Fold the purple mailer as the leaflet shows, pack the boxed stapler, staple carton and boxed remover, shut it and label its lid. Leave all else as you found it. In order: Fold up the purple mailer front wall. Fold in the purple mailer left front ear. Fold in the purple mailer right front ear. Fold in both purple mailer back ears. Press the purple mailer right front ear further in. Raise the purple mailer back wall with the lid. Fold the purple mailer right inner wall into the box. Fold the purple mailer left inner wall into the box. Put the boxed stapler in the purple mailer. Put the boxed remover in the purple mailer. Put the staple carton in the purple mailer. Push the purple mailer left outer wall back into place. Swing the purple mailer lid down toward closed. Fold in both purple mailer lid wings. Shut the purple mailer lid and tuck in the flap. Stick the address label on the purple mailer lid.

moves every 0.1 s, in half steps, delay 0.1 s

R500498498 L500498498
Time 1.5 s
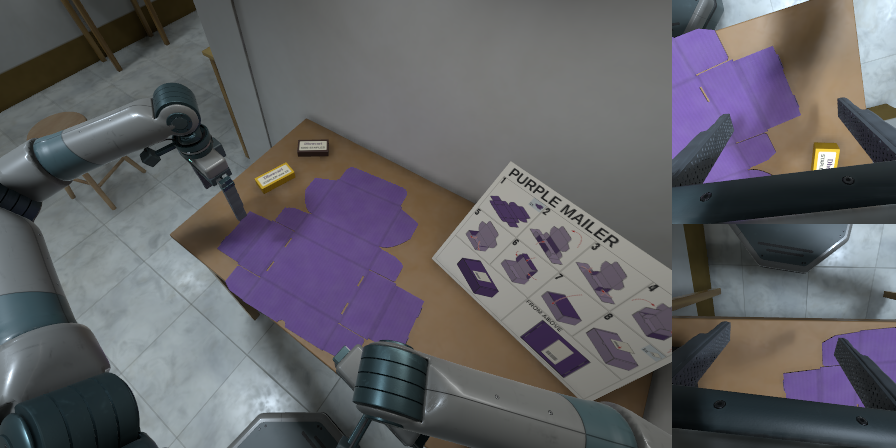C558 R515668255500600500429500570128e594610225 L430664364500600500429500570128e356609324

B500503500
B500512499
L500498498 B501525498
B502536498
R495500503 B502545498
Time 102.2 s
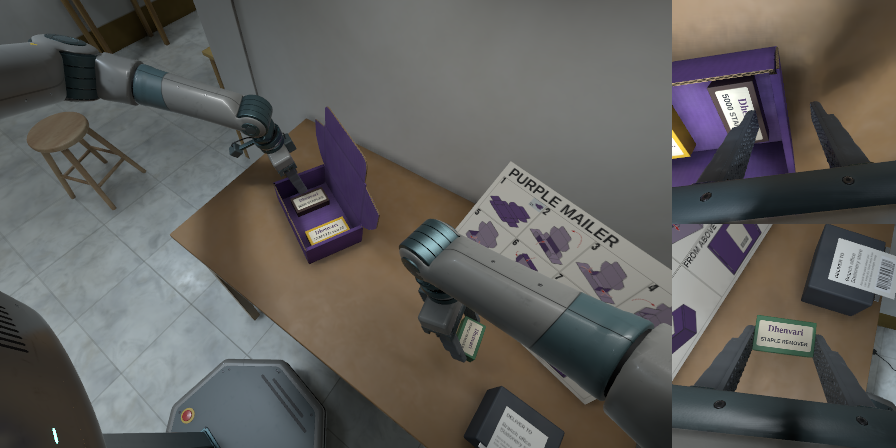C558 R561665281541588476449500414069e569563232 L471686396523597511456500590037e376589385

L504498499500500500476
hold
L499498488500496500500
L496498470500490500500
L491498451500484500500e499508496
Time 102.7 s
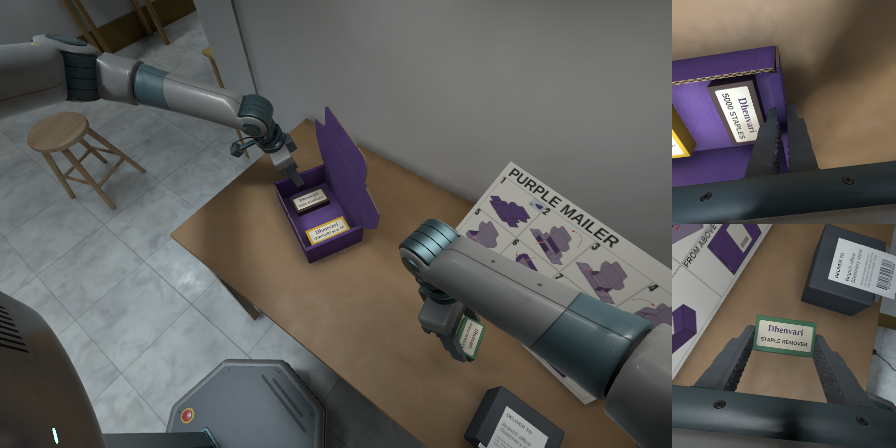C558 R561665281541588476449500414069e569563232 L471686395523597511455500590008e376589384

L488498433500480500500
L485498419500476500500
L484498407500472500500
L485498401500470500500
L486498397500468500500
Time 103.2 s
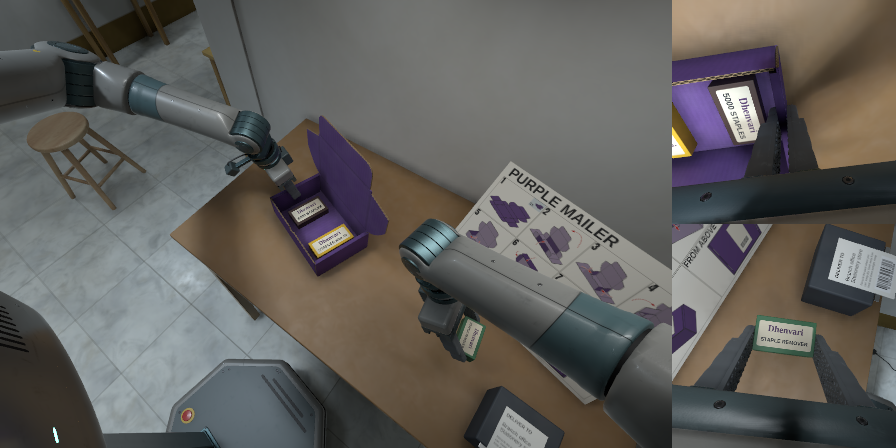C558 R561665281541588476449500414069e569563232 L468686379520597516440499580008e375593382

L485500395500468500500
L487500394500468500500
L488500398500470500500e523544475
L489500404500472500500e527542474
L491500412500474500500
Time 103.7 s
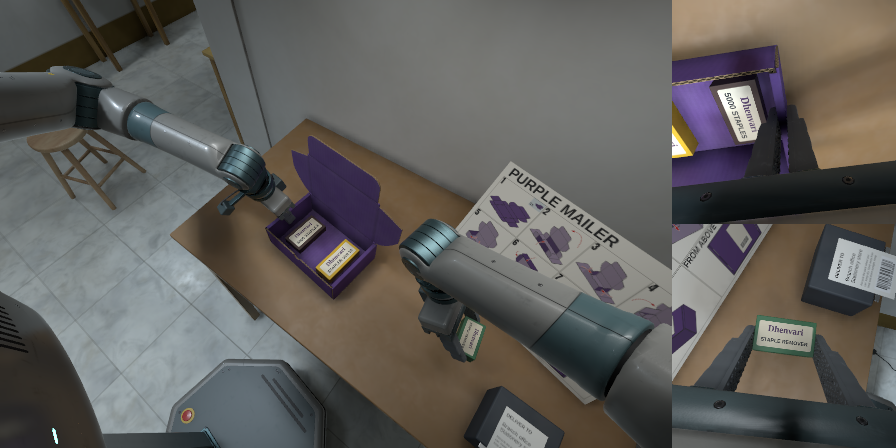C558 R561665281541588476449500414069e569563232 L466686361517596520425499566008e378602377

L491500422500478500500
L496500442500484498500
hold
L499500484500496500500
hold
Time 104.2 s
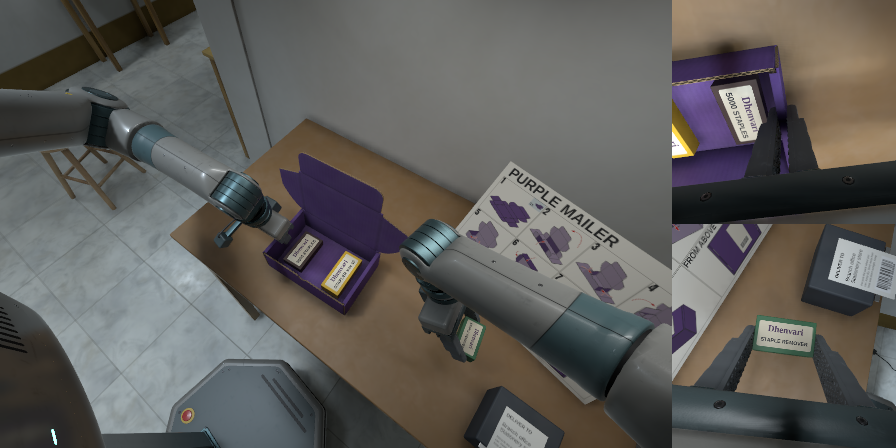C558 R561665281541588476449500414069e569563232 L465686348514597522417500555008e381608373

L500500498
L500500500500500500500
L500500500500500500540
L500500500500500500540
L500498500500500500530
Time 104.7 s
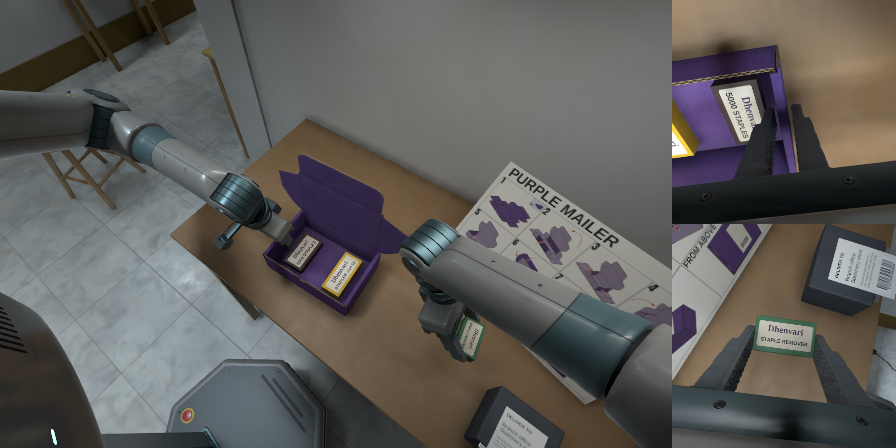C558 R561665281541588476449500414069e569563232 L465686348514597522417500555050e381608373

L498498498
L497490497
L494466491
L491438486
L488418480e506474519
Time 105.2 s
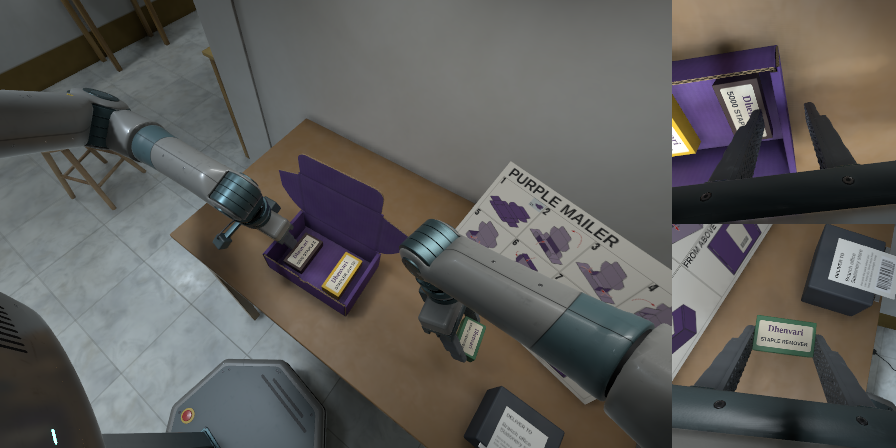C558 R561665281541588476449500414069e569563232 L464682347514597522417500555050e381607374

L486412481496498499500
L486414491481490496500
R490498500 L488420501466482493500
R452498504 L490428510451472490500
R412498509 L491436514442468488500
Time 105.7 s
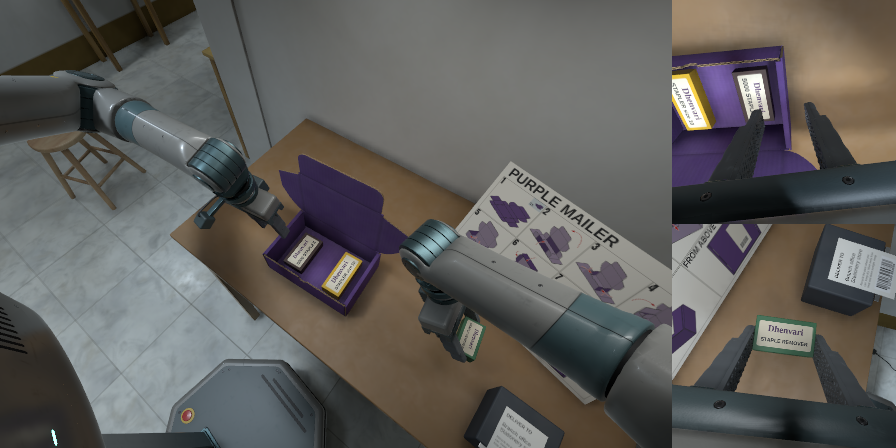C558 R558665281540588476449500414069e568564233 L462664346517599505411513545050e375599379

R383498517e471524566 L492442520438466487500
R373496526500502500500e462528580 L493444522436464487500
R371496536e454530590 L495444524435464485500
R372496544500504500500e447532593 L497444525435464485500
R378496549e439530597 L498446527435464485500
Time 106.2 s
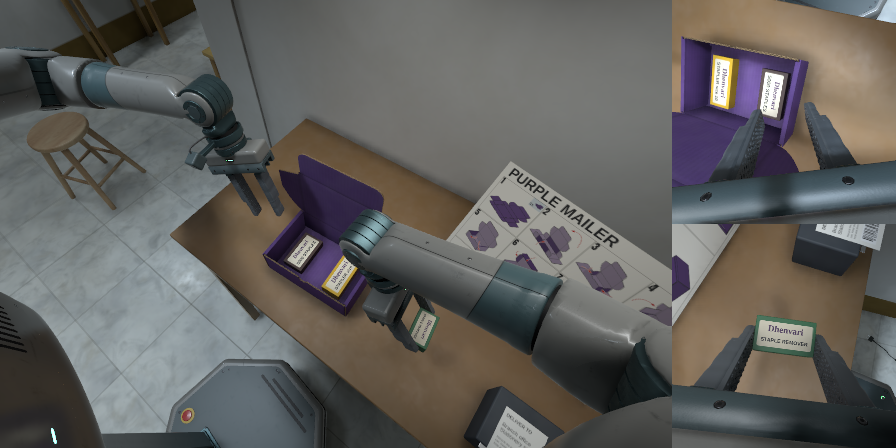C558 R532665288541588476448500415069e561569248 L461653351529590467407534511050e358589381

R379496555 L498446529435464485500
R385494564500502500500 L498446529435464485500
R389494571500502502500 L499448531435464485500
R394496578500504502500 L499450531435464485500
R397498584 L499450531435464485500
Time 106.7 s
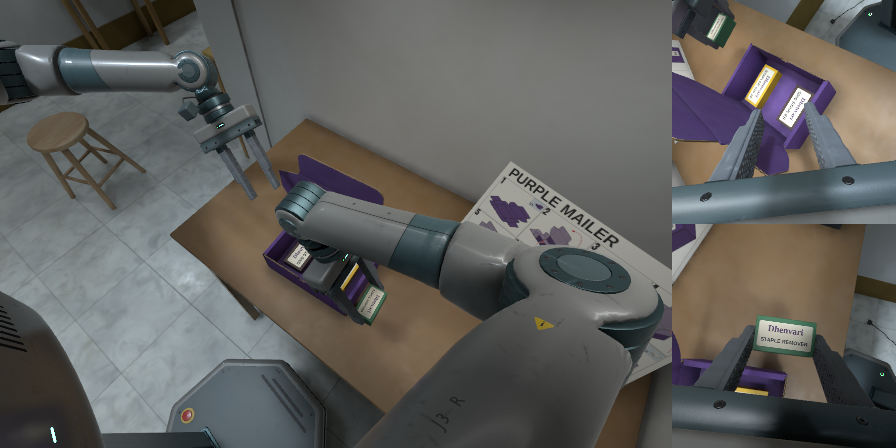C558 R510664303540588475446500416069e546575268 L460643358548565441412538471050e346586378

R405502588 L499450533435464485500
R410504593502502500500 L499452535436464487500
R417512600502502500500 L501454534436464487500
R424522602e391516575 L504454536435464485500
R437544596e393524562 L506456536435464485500
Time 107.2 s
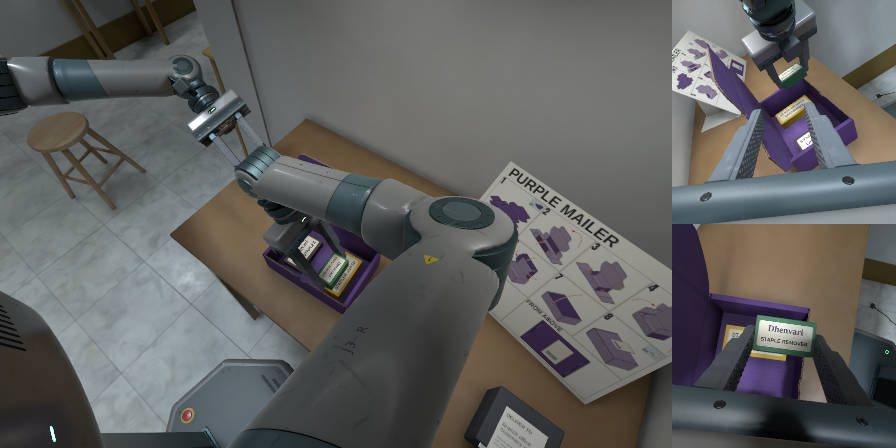C558 R492667323539588473445500417069e526579284 L460634365569530434428524435050e341590374

R452566580e398534547 L510458539435464485500e491560459
R472582551 L521460542440466486500e503578450
R487590525 L529464541446470489500e515584448
R497590507 L524474527464480494500e516564462
R502584500 L513484514481488496500e512536479
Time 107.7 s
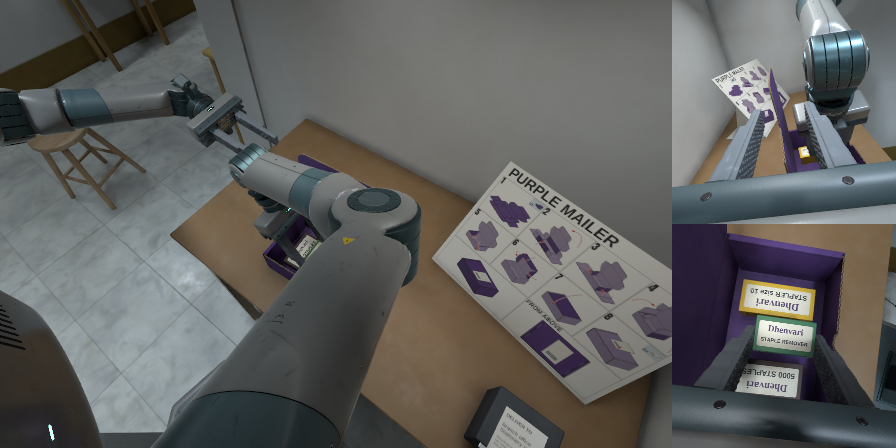C558 R487682332539588473445500417069e510587290 L464628373582503443443502418050e340603365

R502572498
R500556498
R500534498
hold
R502504498
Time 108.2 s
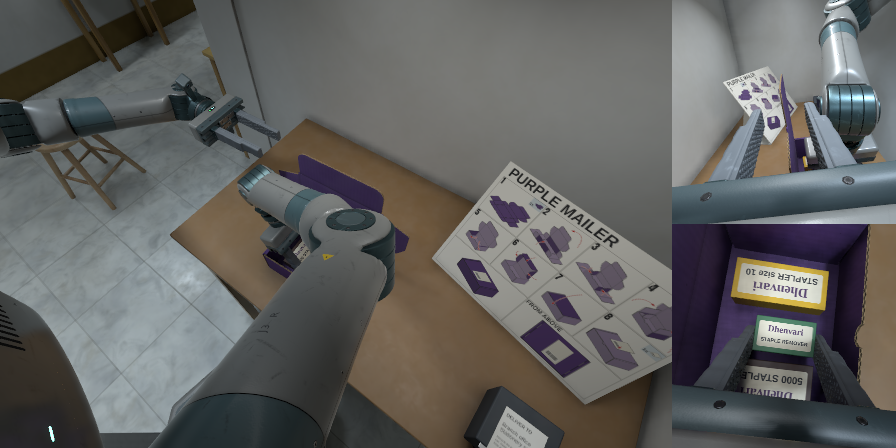C558 R487693332539588474445500417069e506594288 L464627374584500445445500416050e340605364

hold
hold
R502502498500500500509 L502498498500500500490
hold
hold
R499472496 L499498496
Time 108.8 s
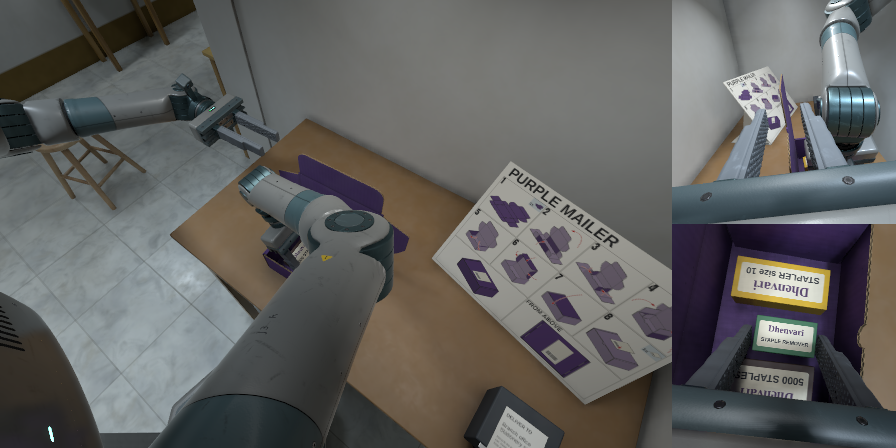C558 R487693332539588474445500416078e505594288 L465627374584500445445500416040e341605364

R499430496
R500394498
R502376498
R513384477503502505500e574432494
R533402444509502514500
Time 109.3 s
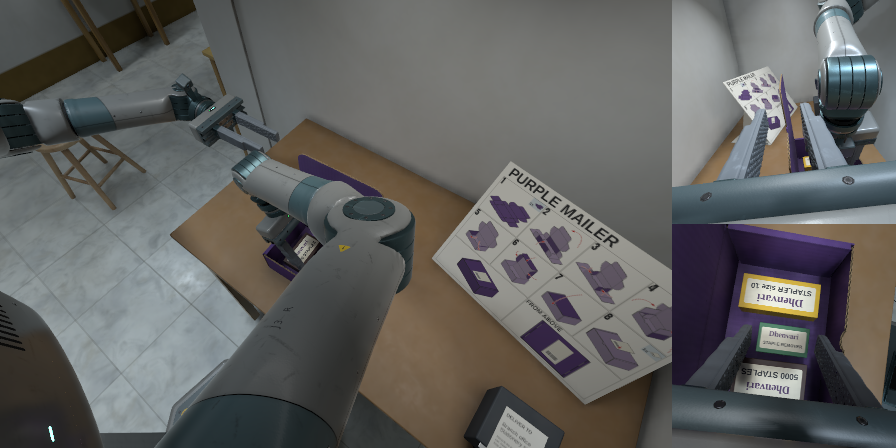C558 R487677332539588475445500416078e514584289 L464627374584500445445500416040e340605364

R558426418516502525500
R573444402522500536500
R585454400525500542500
R590458405528500543500
R598460415528502545500
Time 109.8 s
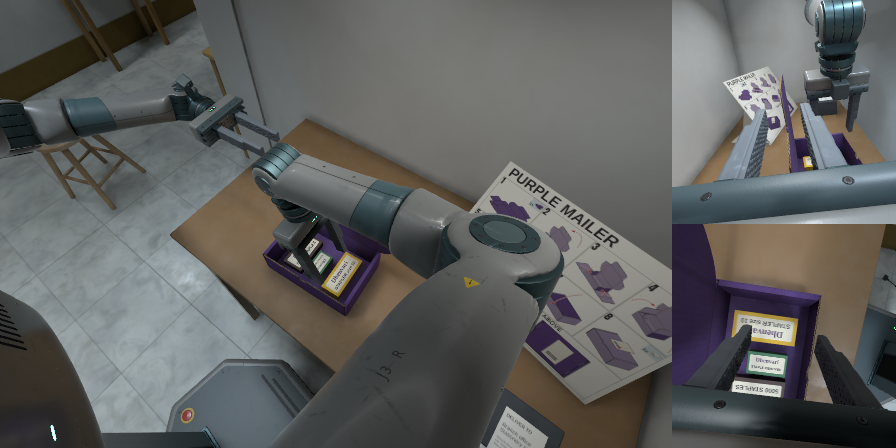C558 R500664316520597487445501416078e549577264 L465627374584500445445500416040e340605364

R606460430528500545500
R617460452528500545500e601470294 L515498486e517516494
R622460476530500545500e574470312 L542498468e533540483
R624460506530500545500 L567498453e549560473
R622458535533502546500 L580498446e556560476
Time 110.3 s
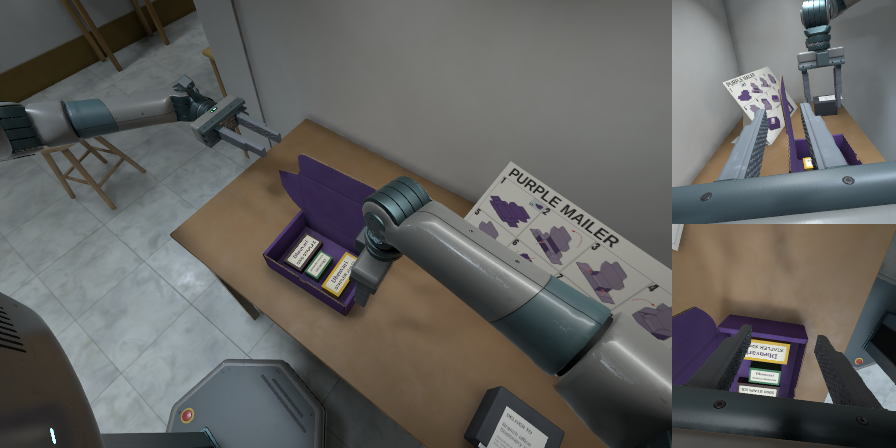C558 R522656306489599507445500416078e569571224 L468627371583500445445500417040e344610361

R611460568530502543500 L584498445
R594464594529502539500 L584498443
R564474588522500528500 L566498453
R535484558514500517500 L541498471
L515496486
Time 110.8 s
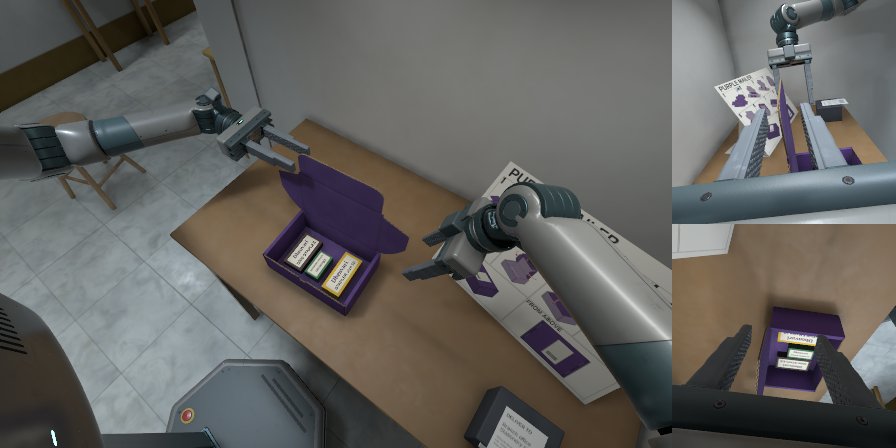C558 R542650320462589525445500417078e569574220 L484627361583500445445500417040e353617359

R501496506
hold
hold
hold
hold
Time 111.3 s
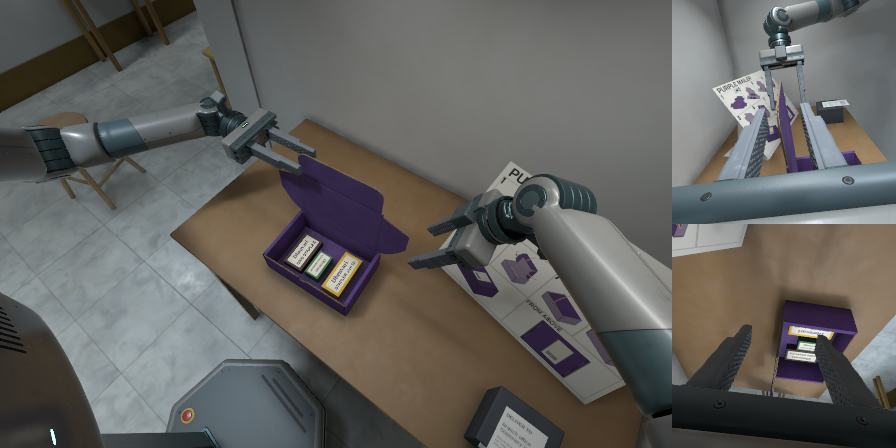C558 R543649322461588526445500417078e569574220 L485627360584500445445500416040e353617359

R500500498 L500500500
hold
hold
L498500498500500500460
hold
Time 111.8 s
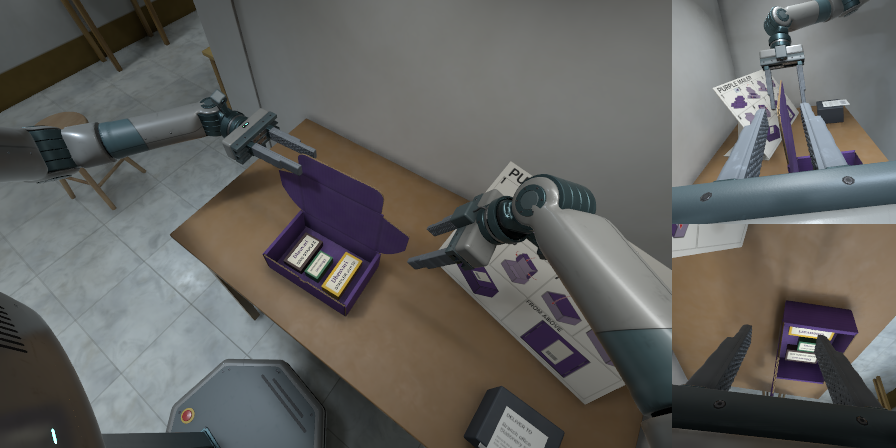C558 R543649322461588526445500417078e569574220 L485628360584500445445500416010e353617359

hold
L500498498
hold
L494500491518500488500
L485504479545500470500
L479510468568500455500
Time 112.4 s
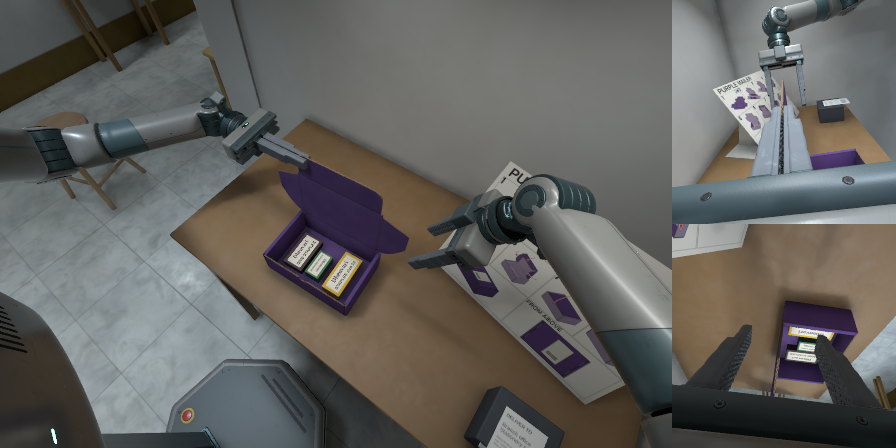C558 R543649322461588526445500417078e569574220 L485628359583500445445510417002e353618358

R499498496 L475516462580500446500
L475524462588500442500
L478532466589502440500e498544445
L481538471589502440500
L484542475588502442500
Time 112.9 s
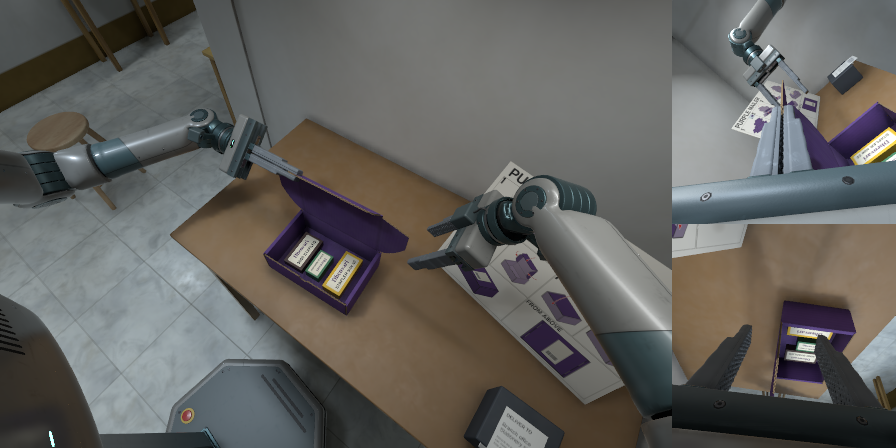C558 R543649322461588526445500417078e569574220 L480631353584500445462572442002e350626347

R500498500 L487546478588502442500
L488548482588502442500
L493550487588502442500
L497552495586500442500
L500552500586500442500
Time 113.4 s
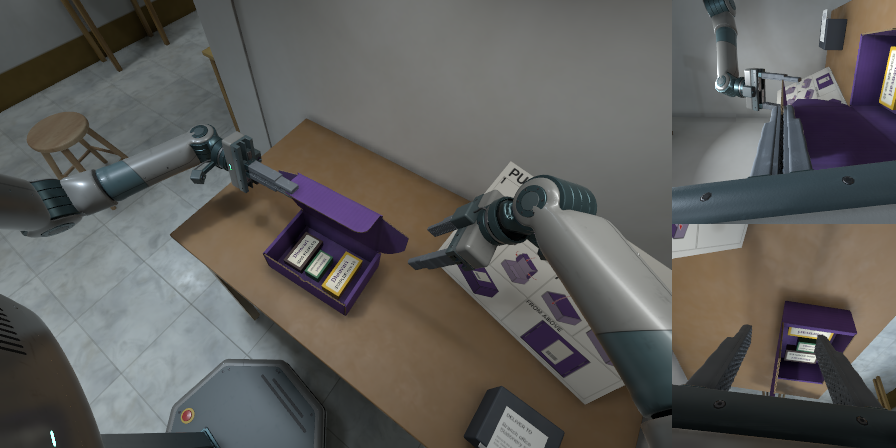C558 R543649322461588526445500417078e569574220 L478641350583500444503600505002e354635336

L505552505586500442500
L508548510586500442500
L512546516588500442500
L515542521588498442500e551514491
L518538527586498442500
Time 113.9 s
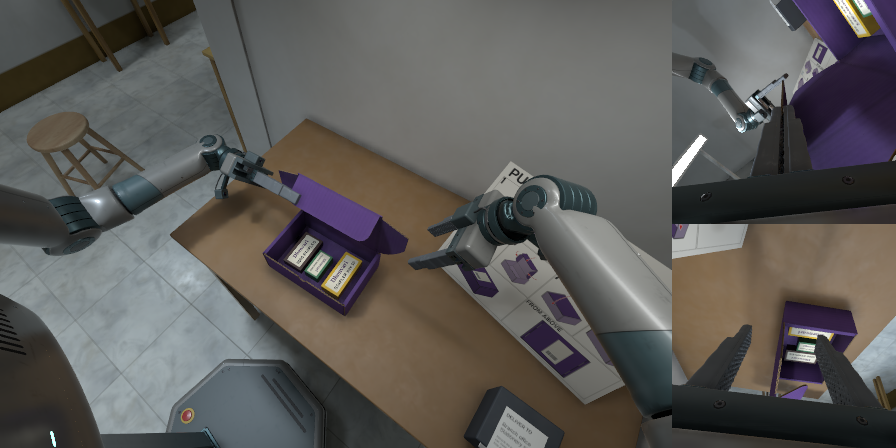C558 R543649322461588526445500417078e569574220 L480650353583500444540570560002e364640331

L512524516552498466500
L500506498502498500500
L488490484455498530500
L484478475431500548500
L485472477420500554500
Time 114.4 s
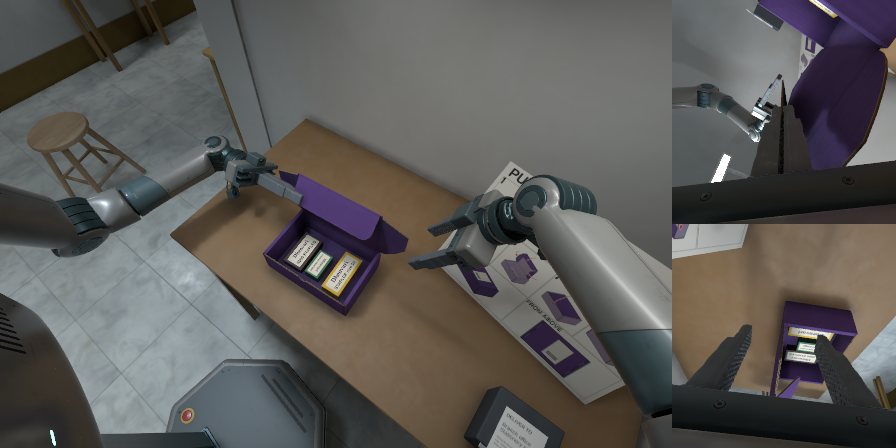C558 R543649322461588526445500417078e569574220 L480649352583500445535577553002e364639330

L485466479416500557500
L488464484414500558500
L491460488414500558500
L492468492430502546500
L495480495455502530500
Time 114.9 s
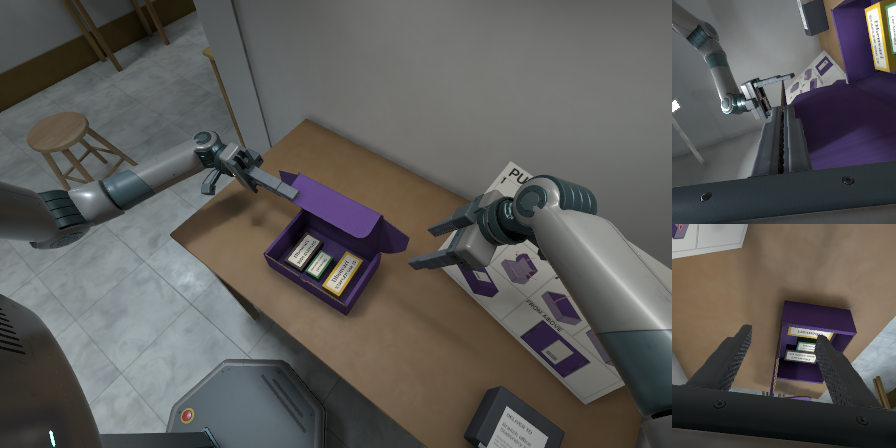C558 R543649322461588526445500417078e569574220 L478642350583500445505600507002e355636334

hold
L498500498489500506500
hold
hold
R500498498500500500460 L498504498497500503534
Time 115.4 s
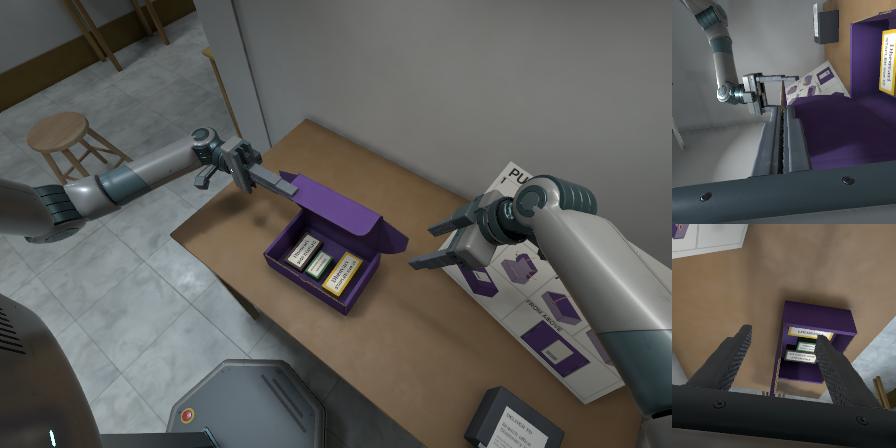C558 R543649322461588526445500417078e569574220 L478640349583500445499600499002e354635335

R500498498500500500460
R498498498500500500460
R498498498
L490496502500500500500
L462496521504502499500
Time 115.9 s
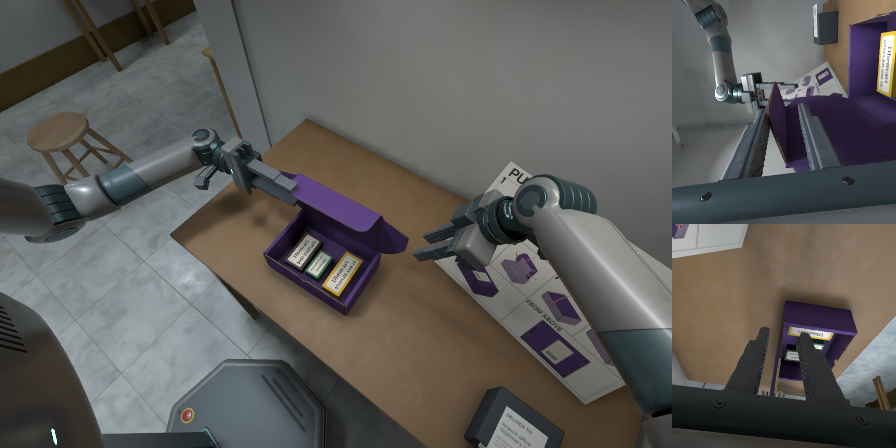C558 R543649322461588526445500417036e569574220 L478641350583500445498600497036e354635335

L433496541510506500500
L430498546526514498500
L441496539544524497500
L458496532556530496500
L463496528563534497500e507448580
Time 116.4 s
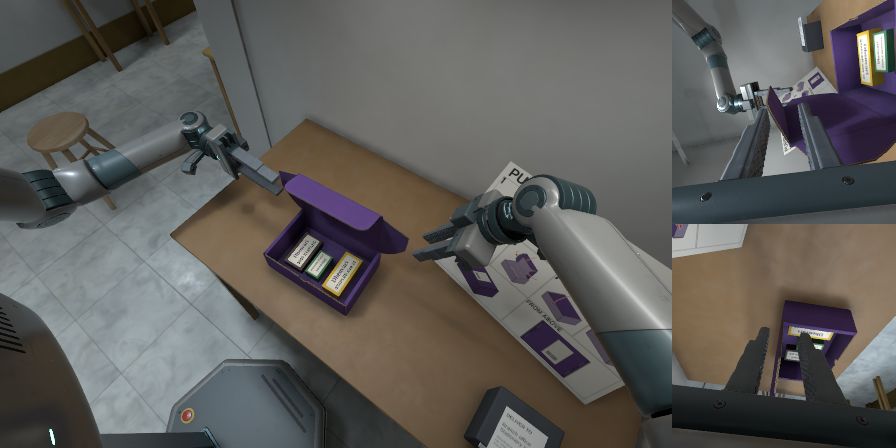C558 R543649322461588526445500417036e569574220 L467641357577511437500598518036e350628344

L467498528565534496500
L468498530565534496500
L470500531567534496500
L470500531567534496500
R500498498 L472502533567534496500
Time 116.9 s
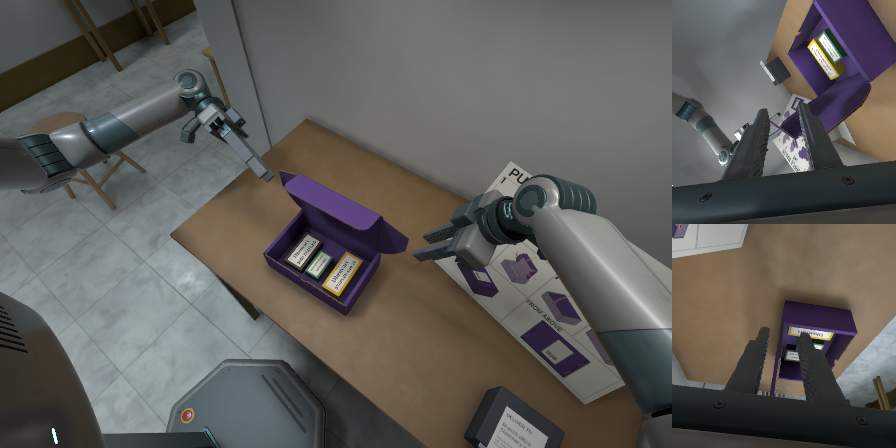C558 R543649322461588526445500417036e569574220 L460641365560543433514577562036e351618357

L475504534565534498500
L477506536565534498500
L479506537565534496500
L481508537565534496500
L483510536565534496500
